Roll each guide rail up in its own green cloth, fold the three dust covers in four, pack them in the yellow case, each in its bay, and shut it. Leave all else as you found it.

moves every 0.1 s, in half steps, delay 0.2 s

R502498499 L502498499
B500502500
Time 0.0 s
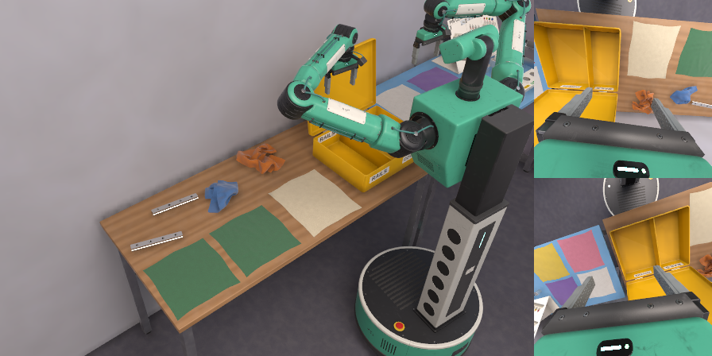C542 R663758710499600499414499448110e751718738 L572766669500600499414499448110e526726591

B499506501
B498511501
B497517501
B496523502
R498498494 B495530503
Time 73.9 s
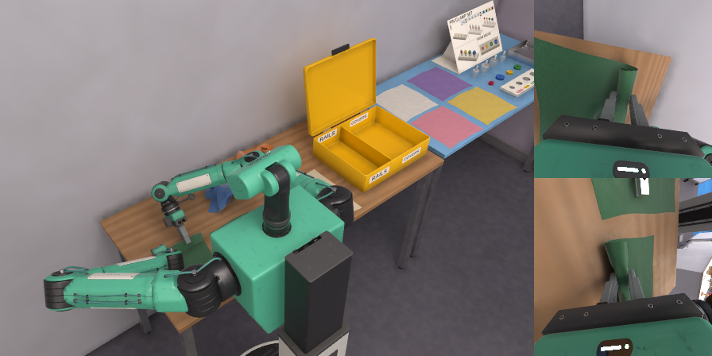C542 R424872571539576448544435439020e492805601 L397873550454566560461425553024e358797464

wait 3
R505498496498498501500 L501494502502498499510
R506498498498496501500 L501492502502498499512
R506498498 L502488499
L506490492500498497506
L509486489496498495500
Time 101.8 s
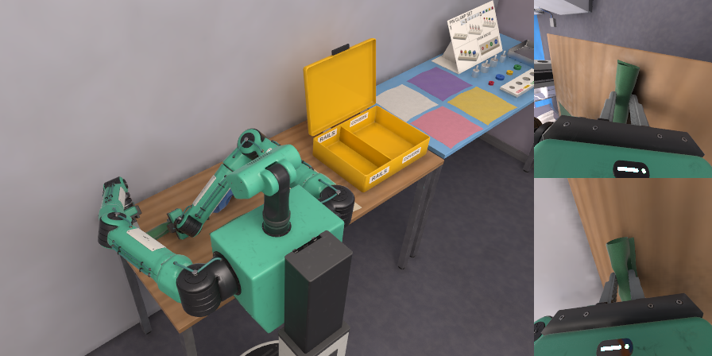C542 R405872598453562563538579451021e492781604 L378873576538579451452562563025e383796519

R497494500498502504507 L506496495
R500496494498502504503 L503496495500502500500
R505492493
R509488486496500498506
R514480485493500495500
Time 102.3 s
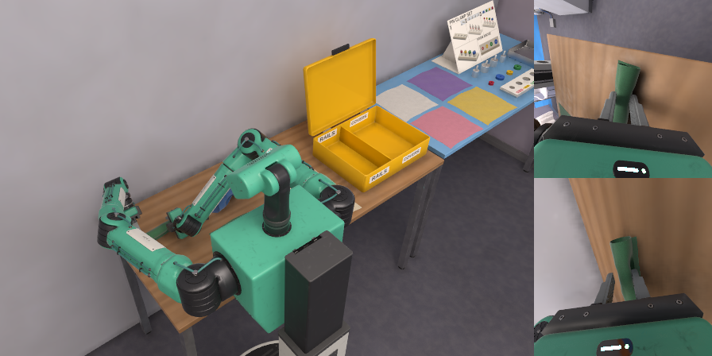C542 R404871598452561563536579450033e492781604 L378874575537579451453562563025e382796518

R517478483491500492492 L503496497504502505500
R515472481489500491500 L505498496515502511500
R515472481488500492510 L505500496522500516500
R515478481486500491500 L505502496525500516500
R517488483486500491500 L505502496523500514500
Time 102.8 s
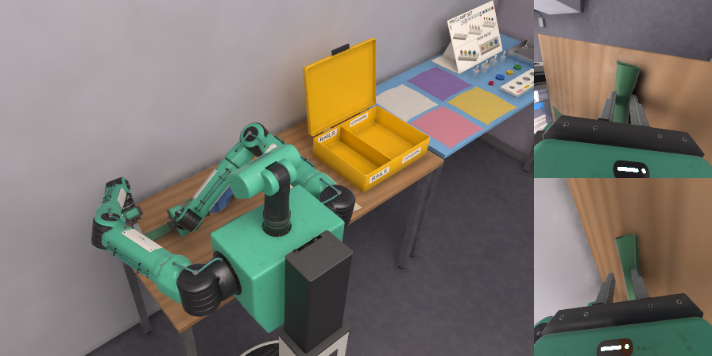C542 R408865593457570557541572443037e495775606 L378874575530586458449551569025e377791512

R518494487488500489500 L503504497522500516500e477474467
R519500488488500489500e510488505 L503504497523500517500
R523502490488500492500 L503504497523498517500
R529500490486500491497 L503504497523498517500
R533500495486500491500 L503504497523500517500
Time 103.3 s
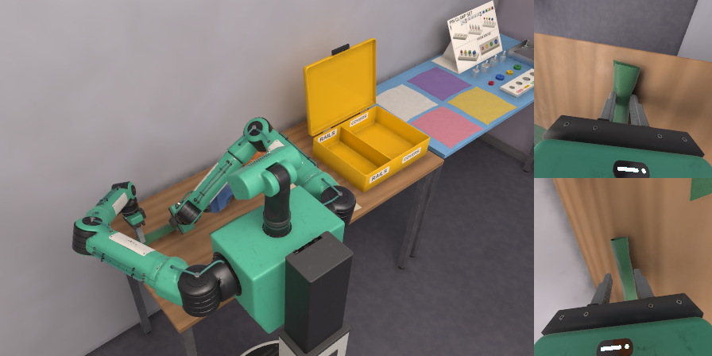C542 R413864589463580548547560435040e498772608 L379874574515596478443526578025e369783501

R537502499488500492500 L503504497522500516500
R540502500488500489500 L503504497522500516500e489484475
R542500503488500489500 L500504500519500513500
R546500507486500491500 L495504507
R552502510486500491497 L492504512
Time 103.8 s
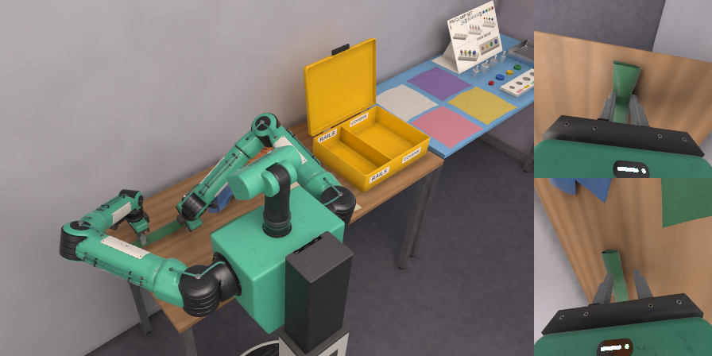C542 R423864589471588537552547429037e506770613 L379875574500600499441501581025e365778492

R554502513486500491500 L489504515
R557500514488500489500e544492520 L489504515
R560500517488500489500e550490520 L489504512
R564500521486500491500e560494522 L489504512
R567502521486500491500 L489504512
